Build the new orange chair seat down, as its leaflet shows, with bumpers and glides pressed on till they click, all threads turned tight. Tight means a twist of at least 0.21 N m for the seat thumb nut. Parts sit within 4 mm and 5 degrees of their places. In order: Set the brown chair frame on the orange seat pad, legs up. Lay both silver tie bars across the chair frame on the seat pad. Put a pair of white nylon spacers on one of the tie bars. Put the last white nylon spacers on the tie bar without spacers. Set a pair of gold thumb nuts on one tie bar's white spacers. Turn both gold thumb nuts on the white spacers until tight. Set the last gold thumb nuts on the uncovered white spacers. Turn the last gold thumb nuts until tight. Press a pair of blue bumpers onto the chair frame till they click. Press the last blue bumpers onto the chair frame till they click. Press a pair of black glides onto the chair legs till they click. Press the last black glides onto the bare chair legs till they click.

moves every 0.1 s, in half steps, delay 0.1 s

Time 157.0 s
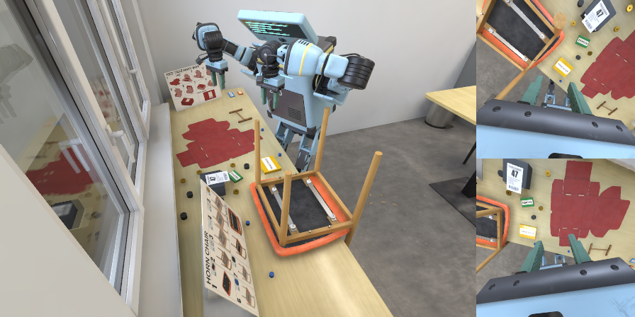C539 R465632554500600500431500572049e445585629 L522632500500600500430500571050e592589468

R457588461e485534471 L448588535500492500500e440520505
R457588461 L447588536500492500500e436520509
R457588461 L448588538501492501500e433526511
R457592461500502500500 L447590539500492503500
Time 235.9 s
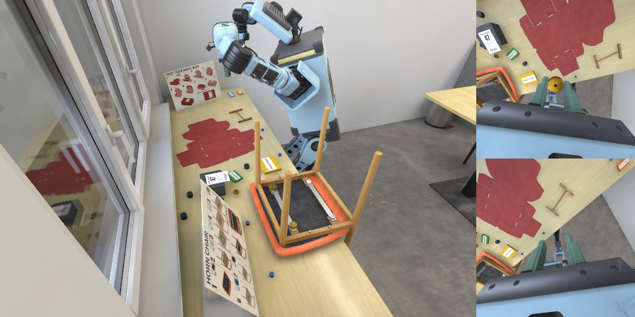C539 R499627661500600500525500597038e551580720 L479627582500600500525500597028e492583509

B446514532
B441516534
B438517536
B435517538
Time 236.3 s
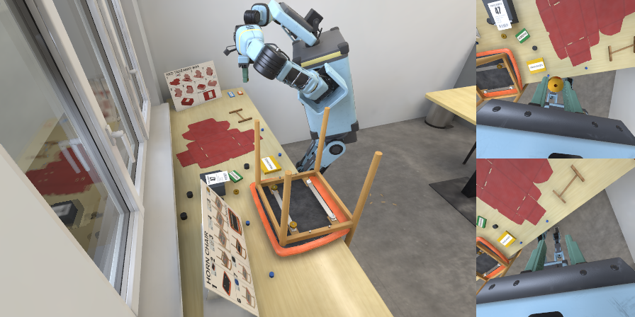C539 R515627641500600500516500599038e561580704 L504627560499600500516500599028e522583489

B434517539
B435517538
B438516536
B442516534
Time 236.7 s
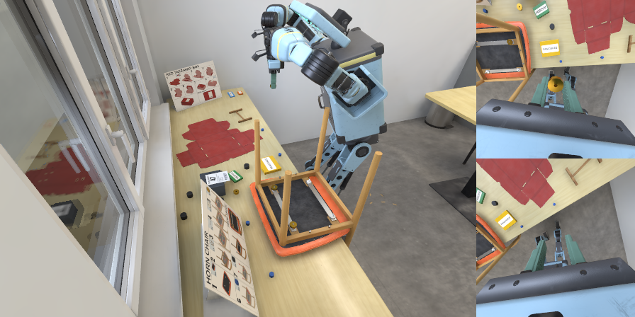C539 R537626619500600500504500600038e575580687 L535627536499600500504500600028e561583469

B446515532
B452513529
B459511524
B468509519
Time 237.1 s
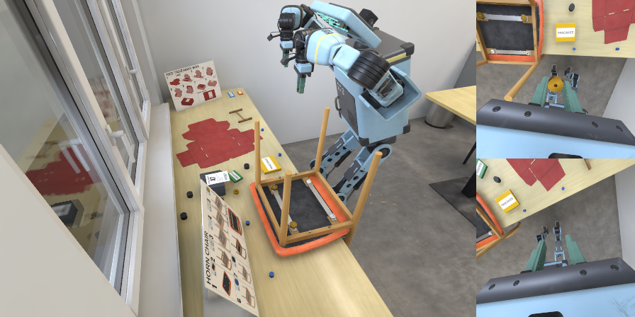C539 R557626602500600500494500600038e588580674 L562627521499600500495500600028e596583455

B477507514
B486504509
L494502500500502497500
L496500501 B502503503
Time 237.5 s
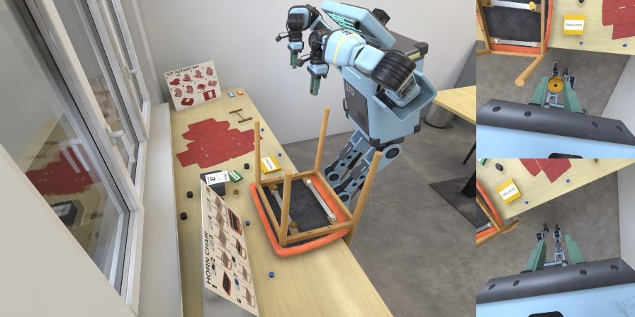C539 R565626597500600500491500600038e594580668 L573627515499600500491500600028e612583450

B506508507
B509514514
B512519519
B515523524
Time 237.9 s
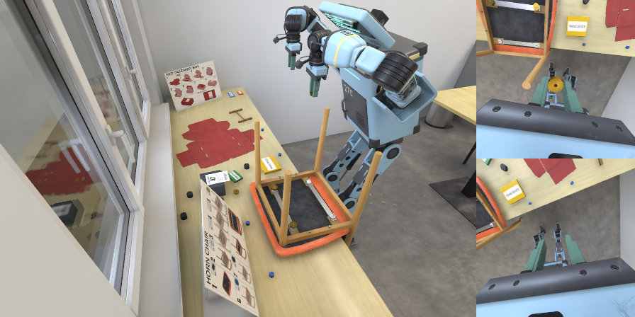C539 R560627590500600500488500599038e590580664 L571627509500600500489500599028e612583446

B518527528
B521531531
B523534534
B524535536
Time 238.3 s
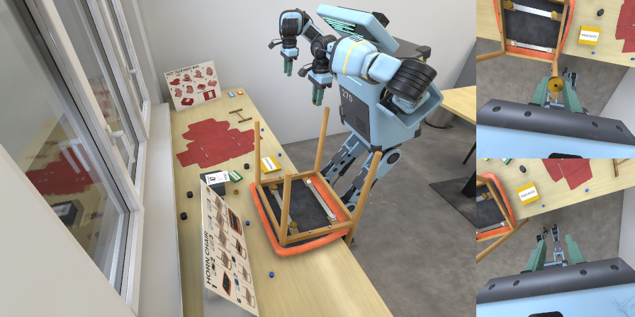C539 R552627568500600500479500598038e576580645 L570627488500600500480500598028e616583430

B524536537
B524537538
B525538538
B524536537
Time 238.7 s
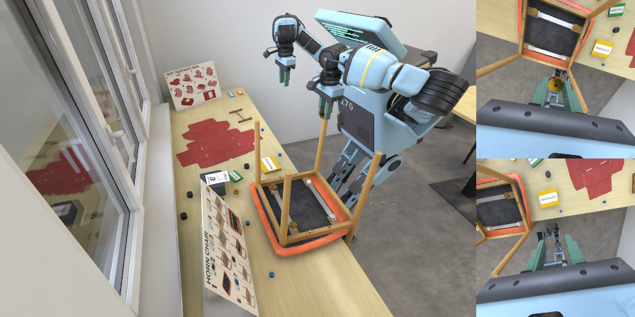C539 R543627538500600500468500595038e558580617 L570627460500600500469500595028e623583408

B523534535
B521531532
B519528529
B517524525
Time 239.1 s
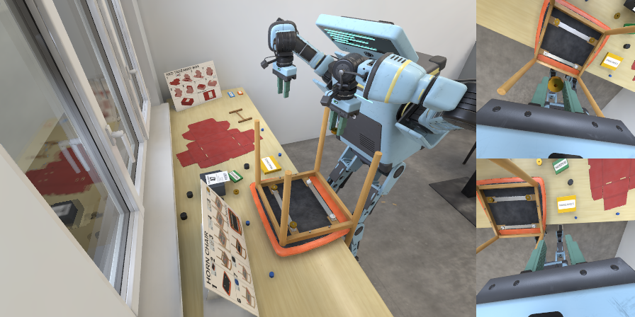C539 R539627509500600500458500591038e545580589 L573627435500600500459500591028e631583388

B514520521
B510515516
B507510510
B503505505
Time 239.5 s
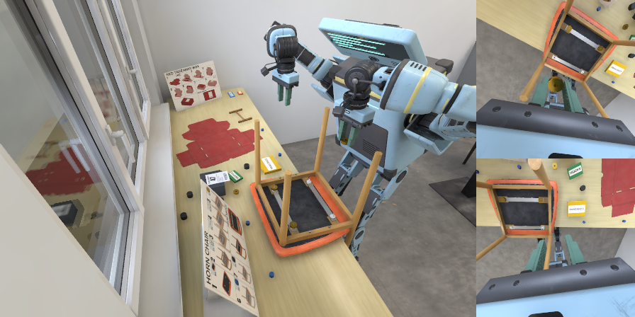C539 R537627493500600500453500588038e538580572 L577627421500600500454500589028e638583377

hold
hold
hold
hold
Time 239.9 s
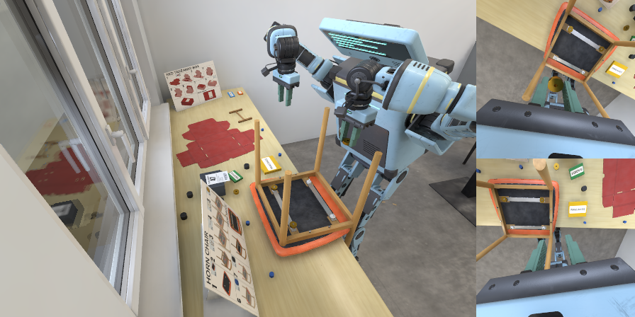C539 R538627492500600500453500588038e538580569 L577627420500600500454500589028e639583376

hold
hold
hold
R480502496500508500512
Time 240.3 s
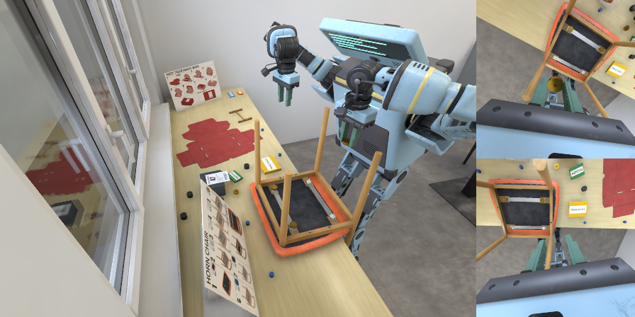C539 R537627492500600500453500588038e538580569 L577627420500600500454500589028e639583376

R457504490500516500500
R434508483500526500500
R419510481500532500500
R411510480500534500500e491504465
